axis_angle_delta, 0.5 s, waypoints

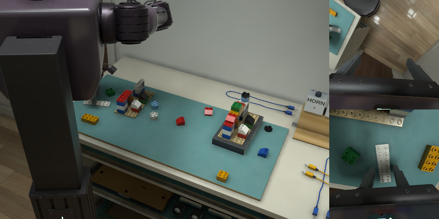R 418 -52 50, 0 -1 -100, -97 23 0, 43. L 432 354 455, 0 0 -100, 0 100 0, 110. Base. Camera -922 -262 991, 80 -5 -60, -5 -100 1

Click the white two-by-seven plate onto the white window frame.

right position: 0.1 0.0 -2.5; rotation: -0.58 0.78 0.22 0.1; gripper: 0.3
left position: 0.0 0.0 0.0
base: 0.0 0.0 0.0
